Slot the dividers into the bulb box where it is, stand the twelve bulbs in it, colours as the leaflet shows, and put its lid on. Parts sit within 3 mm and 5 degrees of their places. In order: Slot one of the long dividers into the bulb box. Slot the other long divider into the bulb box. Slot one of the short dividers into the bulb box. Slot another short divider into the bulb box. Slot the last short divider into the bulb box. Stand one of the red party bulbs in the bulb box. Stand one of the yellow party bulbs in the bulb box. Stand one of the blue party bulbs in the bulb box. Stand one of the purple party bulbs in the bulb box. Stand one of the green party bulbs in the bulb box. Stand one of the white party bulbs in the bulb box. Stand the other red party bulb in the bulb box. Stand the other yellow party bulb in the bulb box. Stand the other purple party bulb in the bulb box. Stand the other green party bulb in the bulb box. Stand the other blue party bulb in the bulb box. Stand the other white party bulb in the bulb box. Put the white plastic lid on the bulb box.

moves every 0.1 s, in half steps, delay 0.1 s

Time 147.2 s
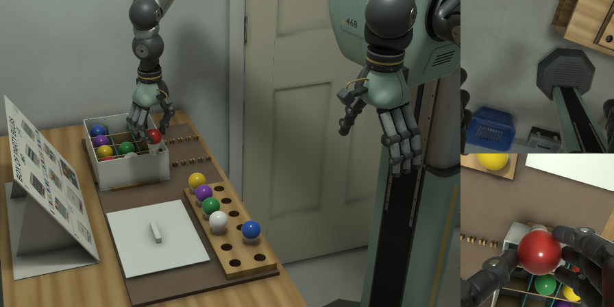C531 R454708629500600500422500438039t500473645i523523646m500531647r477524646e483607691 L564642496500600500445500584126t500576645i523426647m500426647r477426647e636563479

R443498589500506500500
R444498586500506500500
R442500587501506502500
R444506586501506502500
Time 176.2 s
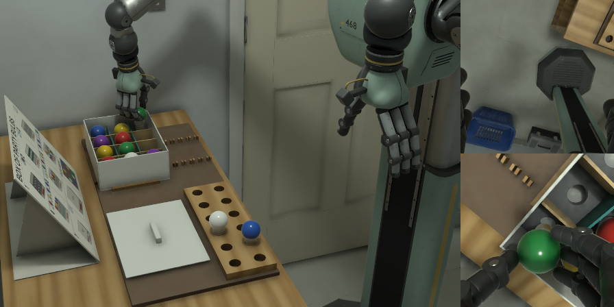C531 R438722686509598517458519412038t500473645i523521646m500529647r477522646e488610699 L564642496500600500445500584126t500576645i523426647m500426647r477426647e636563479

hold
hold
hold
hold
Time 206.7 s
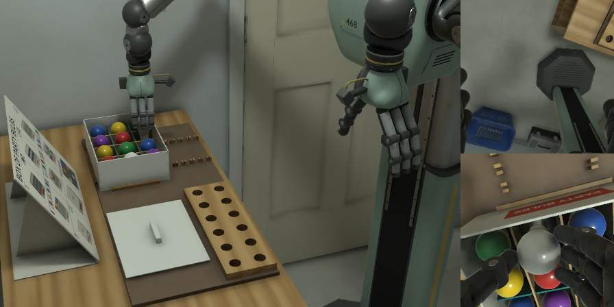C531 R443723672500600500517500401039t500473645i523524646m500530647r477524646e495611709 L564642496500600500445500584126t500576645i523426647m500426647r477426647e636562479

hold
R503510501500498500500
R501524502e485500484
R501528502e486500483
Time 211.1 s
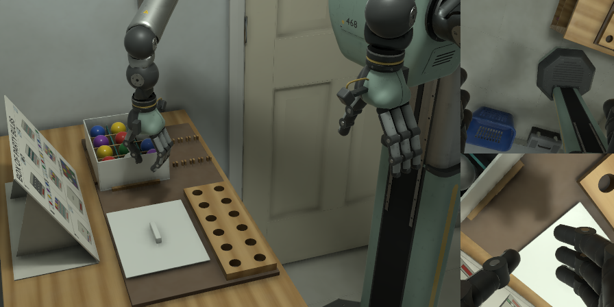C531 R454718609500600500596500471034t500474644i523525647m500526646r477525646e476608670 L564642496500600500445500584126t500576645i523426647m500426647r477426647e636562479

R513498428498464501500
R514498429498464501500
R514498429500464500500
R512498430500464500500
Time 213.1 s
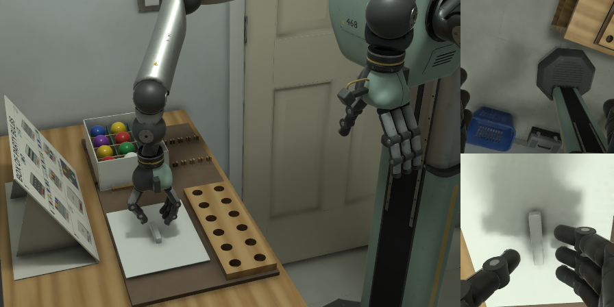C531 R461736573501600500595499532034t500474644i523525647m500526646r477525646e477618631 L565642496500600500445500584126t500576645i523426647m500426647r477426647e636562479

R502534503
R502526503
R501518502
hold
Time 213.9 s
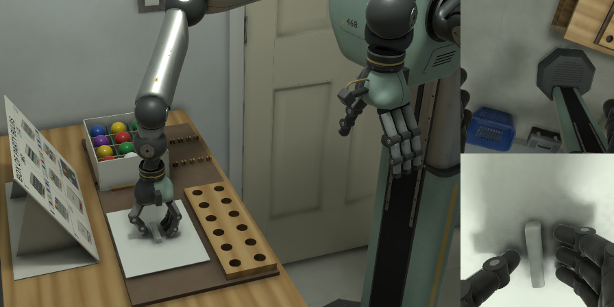C531 R461744573500600500595500532033t500474644i523524647m500525646r477525646e479624629 L565642496500600500445500584126t500576645i523426647m500426647r477426647e636562479

Ri500495500m500495500r500496500
Rt500504500i500495500m500495500r500496500
Ri500495500m500496500r500496500
Rt500504500i500495500m500495500r500496500
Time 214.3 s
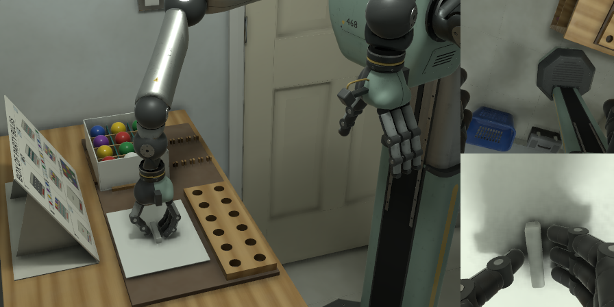C531 R461744573500600500595500532021t500479644i523517647m500518646r477519646e479624629 L565642496500600500445500584126t500576645i523426647m500426647r477426647e636562479

Rt500504500i500495500m500495500r500496500
Ri500495500m500495500r500496500
Rt500504501i500495500m500495500r500496500
Ri500495500m500495500r500496500
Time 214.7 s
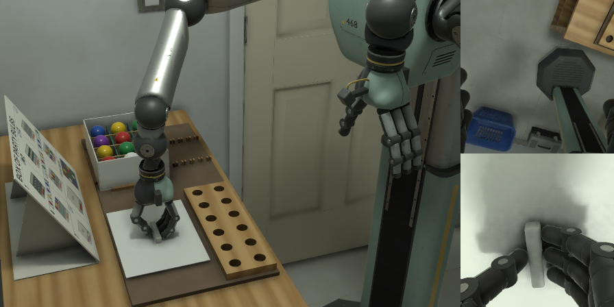C531 R461744573500600500595500532012t500483645i523512647m500513647r477515646e479624629 L565642496500600500445500584126t500576645i523426647m500426647r477426647e636562479

Rt500499500i500500499m500495500r500496500
Ri500500499m500500499r500496500
Rm500501499r500495500
Rt500502500i500499500m500498500r500501500
Rt500510497i500495499m500494499r500497499
Rt500517493i500491497m500490497r500493497
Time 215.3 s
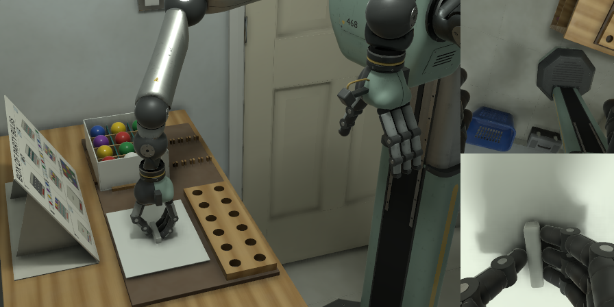C531 R461744573500600500595500532012t500482645i523512647m500512647r477512647e479624629 L565642496500600500445500584126t500576645i523426647m500426647r477426647e636562479

Rt500521490i500489495m500488495r500489495
R501496502
R501476502i500489496m500488495
R501452502
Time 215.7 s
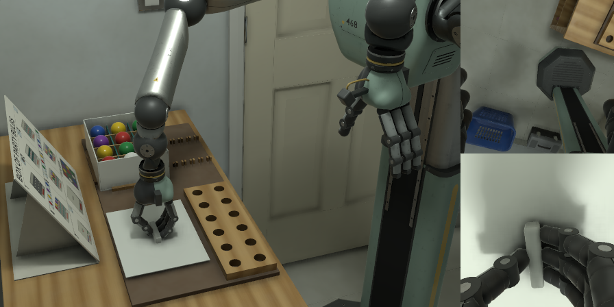C531 R461742573501600500595500532008t500484644i523510646m500510647r477511646e478623629 L564642495500600500445500584126t500576645i523426647m500426647r477426647e636562479

R502424503e488450515
R499406510e487434520
R492402529e484436539
R484416553e487446558
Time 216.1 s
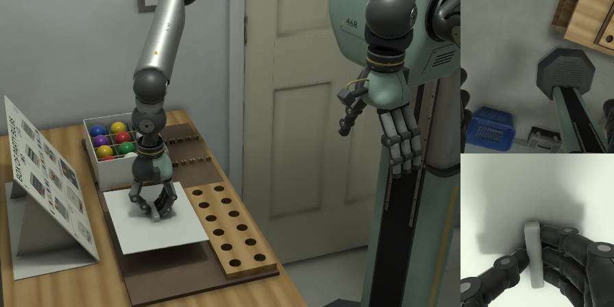C531 R460726574500600500595500533008t500484644i523510647m500510647r477511646e476613633 L565642496500600500445500584126t500576645i523426647m500426647r477426647e636562479

R476442577
R469466596
R467488604
R467496604
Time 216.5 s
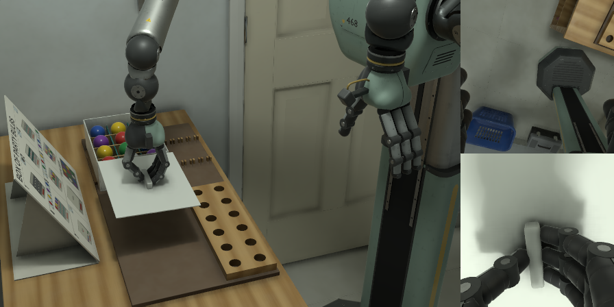C531 R453715594500600500595500532008t500484644i523510647m500510647r477511646e474604655 L565642496500600500445500584126t500576645i523426647m500426647r477426647e636562479

R469500603
R469498603e511506576
R469496603e514508574
R467498607
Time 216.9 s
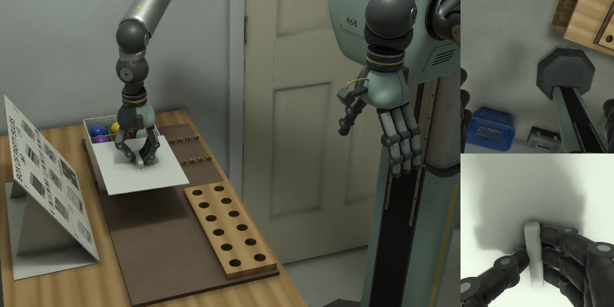C531 R446715617501600500595500533008t500484644i523510647m500510647r477511646e477604673 L564642496500600500445500584126t500576645i523426647m500426647r477426647e636562479

R466498605e520508564
R467498604e521514562
R468498606t500519492i500489495m500487495
R469498603501502502500
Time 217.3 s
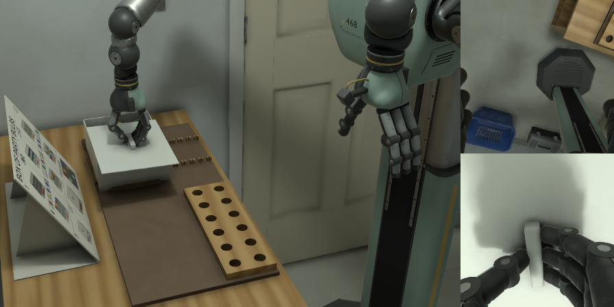C531 R438716640501600499595500533008t500484644i523510647m500510647r477511646e482606688 L564642496500600500445500584126t500576645i523426647m500426647r477426647e636562479

R470500598
R474504588
R482512564e505514516
R489518535e502520503
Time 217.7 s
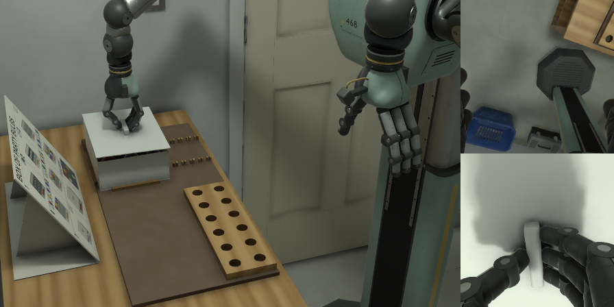C531 R433717657500600500595500532008t500484644i523510646m500510647r477511646e485607694 L564642496500600500445500584126t500576645i523426647m500426647r477426647e636562479

R496510512501498502500
R502502503
R503496498
hold
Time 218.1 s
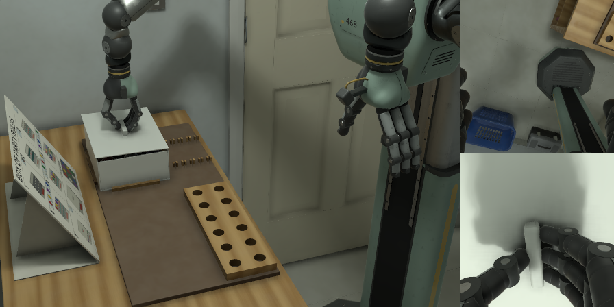C531 R431719660500600500595500533008t500484644i523510646m500510647r477511646e485609695 L564642496500600500445500584126t500576645i523426647m500426647r477426647e636562479

hold
hold
R501502502501502497500
R502508503500502493500
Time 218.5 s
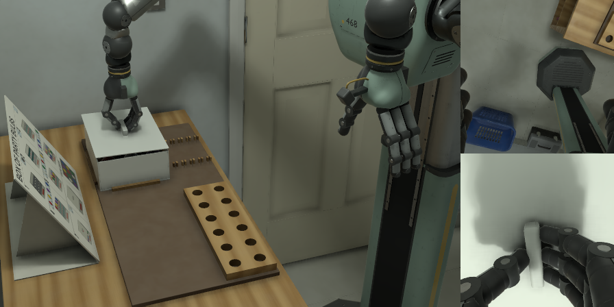C531 R431719660500600500595500532008t500484644i523510646m500510647r477511646e485609695 L564642496500600500445500584126t500576645i523426647m500426647r477426647e636562479

R502512503
R504514502
hold
R503500501
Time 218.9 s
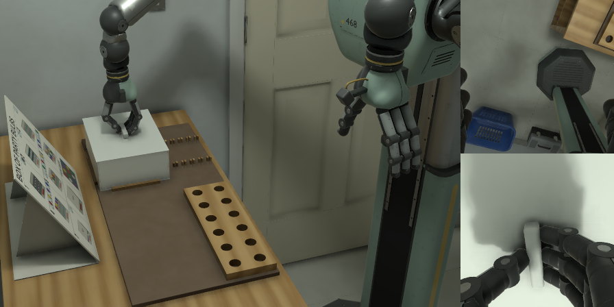C531 R431722660503600500595497532008t500484644i523510646m500510647r477511646e484611693 L564642496500600500445500584126t500576645i523426647m500426647r477426647e636562479

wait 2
Rt500514494i500492496m500490495r500492497
Rt500505498i500497499m500496499r500497499
Rt500499500i500501500m500501500r500501500
hold
Rt500499500i500501500m500501500r500501500
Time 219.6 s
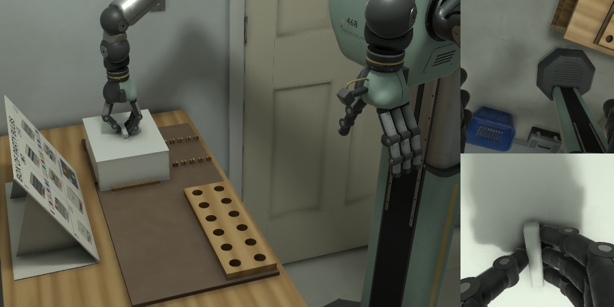C531 R431722660503600500595497532011t500483645i523511646m500511647r477512646e484611693 L565642496500600500445500584126t500576645i523426647m500426647r477426647e636562479

Ri500501500m500501500r500501500
Rt500497500i500503500m500503500r500503500
Rt500494500i500508500m500508500r500507500
Rt500494500
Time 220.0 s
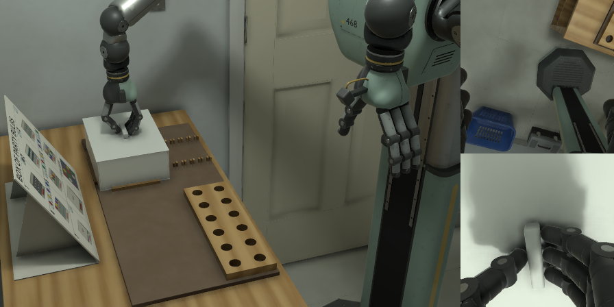C531 R431723660503600500595497532017t500480645i523515646m500515647r477515646e484611693 L564642496500600500445500584126t500576645i523426647m500426647r477426647e636562479

Rt500497500
R503494501
R502480499t500497500i500504500m500504499r500505500
R503462498t500493500i500507500m500507499r500508500
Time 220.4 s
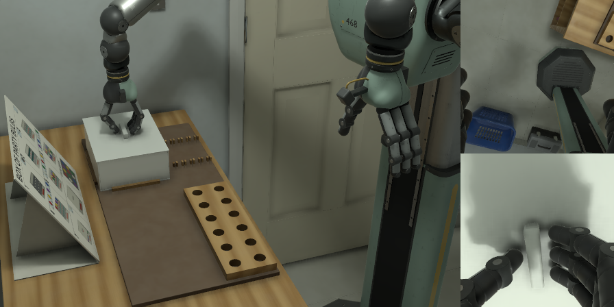C531 R432722660503600500595497532025t500477645i523520647m500520647r477519647e484611693 L564642496500600500445500584126t500576645i523426647m500426647r477426647e636562479

R507440500t500490500i500510500m500510500r500510500
R518426505t500490500i500510500m500510500r500510500
R535424511t500494500
R553428516i500504500m500504500
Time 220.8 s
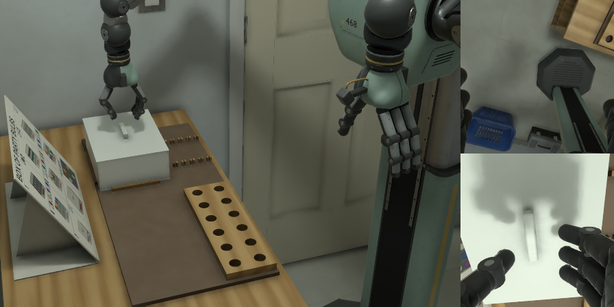C531 R435707661503600500595497532046t500467645i523531647m500531647r477531647e489606701 L564642496500600500445500584126t500576645i523426647m500426647r477426647e636562479

R561442518499500498500
R559456517t500499500
R546468513
R530478507
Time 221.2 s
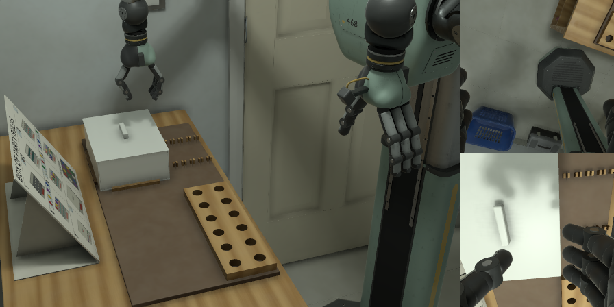C531 R446697665503600500595498532049t500466645i523533647m500532647r477533647e496605710 L565642496500600500445500584126t500576645i523426647m500426647r477426647e636562479

R514488503
hold
R503498501
hold
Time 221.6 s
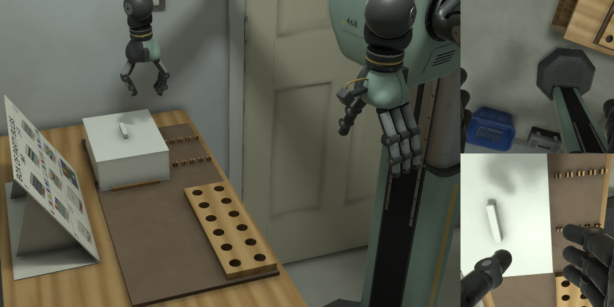C531 R448695666503600500595497532049t500466645i523533647m500532647r477533647e499605713 L564642496500600500445500584126t500576645i523426647m500426647r477426647e636562479

hold
hold
hold
hold
hold
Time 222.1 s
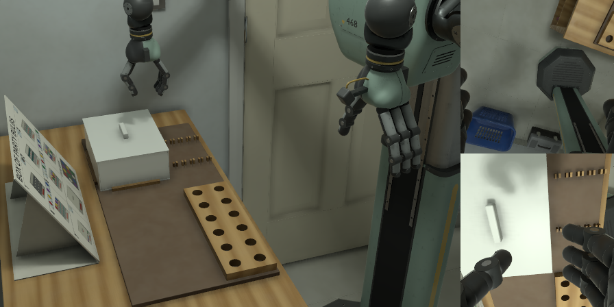C531 R448695666503600500595497532049t500466645i523533647m500532647r477533647e499605713 L564642496500600500445500584126t500576645i523426647m500426647r477426647e636562479

hold
hold
hold
hold
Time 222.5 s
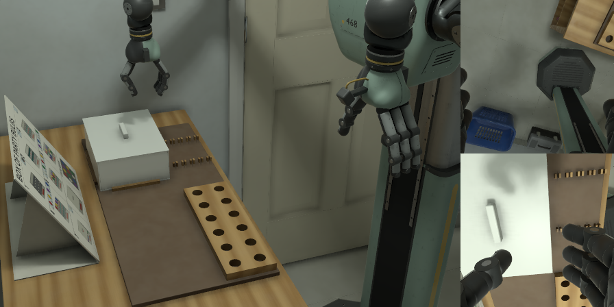C531 R448695666503600500595497532049t500466645i523533647m500532647r477533647e499605713 L564642496500600500445500584126t500576645i523426647m500426647r477426647e636562479

hold
hold
hold
hold
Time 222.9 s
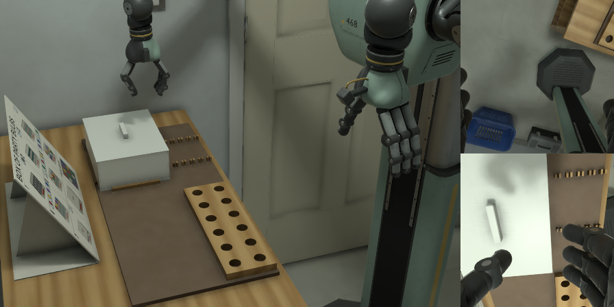C531 R448695666503600500595497532049t500466645i523533647m500532647r477533647e499605713 L564642496500600500445500584126t500576645i523426647m500426647r477426647e636562479

done
